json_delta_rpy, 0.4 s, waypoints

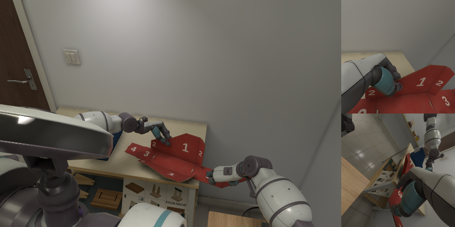R 650 -259 893, 42 3 -91, -12 99 -2, 55, tips 22 20 153, 30 96 155, 6 95 154. L 805 59 899, -12 -71 -69, -99 3 13, 0, tips 21 -47 152, 30 -64 154, 6 -64 154. Base. Camera -170 -313 1913, 74 27 -62, 34 -94 0

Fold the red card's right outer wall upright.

{"right": {"position": {"x": -5.5, "y": -26.3, "z": -83.2}, "rotation": {"roll": -0.9, "pitch": -12.0, "yaw": 3.0}, "thumb": {"thumb_x": 0.1, "thumb_y": 0.0, "thumb_z": 0.0}, "middle": {"middle_x": 0.0, "middle_y": -0.1, "middle_z": 0.0}}, "left": {"position": {"x": 13.2, "y": -0.4, "z": -4.6}, "rotation": {"roll": 0.2, "pitch": 8.0, "yaw": -0.3}, "thumb": {"thumb_x": -1.1, "thumb_y": -28.6, "thumb_z": -12.2}, "index": {"index_x": -1.3, "index_y": 27.1, "index_z": -14.4}, "middle": {"middle_x": 0.4, "middle_y": 5.7, "middle_z": -2.7}}, "base": {"forward": 0.1, "left": 0.0, "turn_left": 0.0}}
